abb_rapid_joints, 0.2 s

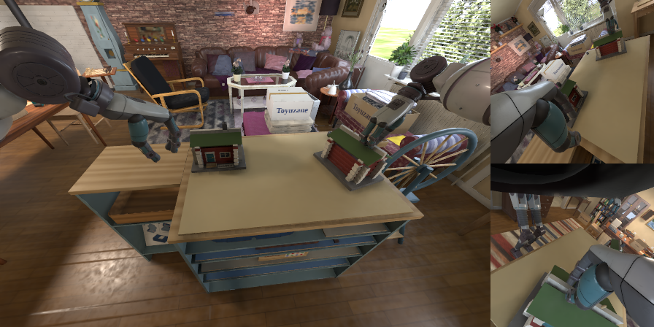R joints 124 66 -101 68 131 -95 -102, 691 -551 1043, 2 0 -100, -24 97 0, 8, tips 21 43 153, 29 71 155, 6 71 154. L joints 114 66 -73 127 84 -68 23, 601 176 1132, 0 0 -100, -76 65 0, 31, tips 21 -32 153, 30 -83 155, 6 -83 155. Torso joints 453. Base. Head -6 42. Camera 213 -9 1416, 74 -8 -67, -11 -99 0
T_ROB_R: MoveAbsJ [123.7,66.2,-100.7,68.1,130.6,-94.8,-101.7], vmax, fine, tool0;
T_ROB_R: g_MoveTo 7.6;
T_ROB_R: Set_thumb [21.1,43.0,153.1];
T_ROB_R: Set_index [29.2,70.8,154.8];
T_ROB_R: Set_middle [6.3,71.2,154.1];
T_ROB_L: MoveAbsJ [113.7,65.6,-73.3,127.5,84.1,-67.9,23.5], vmax, fine, tool0;
T_ROB_L: g_MoveTo 30.5;
T_ROB_L: Set_thumb [21.0,-32.2,153.1];
T_ROB_L: Set_index [30.2,-83.2,154.9];
T_ROB_L: Set_middle [6.1,-83.1,154.8];
Set_torso [452.5];
Set_base [0.0,0.0,0.0];
Set_head [-6.1,42.1];

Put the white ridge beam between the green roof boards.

T_ROB_R: MoveAbsJ [123.8,66.2,-100.6,68.2,130.6,-94.8,-101.6], vmax, fine, tool0;
T_ROB_R: g_MoveTo 8.8;
T_ROB_R: Set_thumb [21.1,42.4,153.0];
T_ROB_R: Set_index [29.2,71.1,155.1];
T_ROB_R: Set_middle [6.3,72.2,154.0];
T_ROB_L: g_MoveTo 30.7;
T_ROB_L: Set_thumb [21.2,-31.6,153.0];
T_ROB_L: Set_index [30.2,-83.3,154.9];
T_ROB_L: Set_middle [6.0,-83.0,154.7];
Set_base [-0.1,-0.1,0.0];
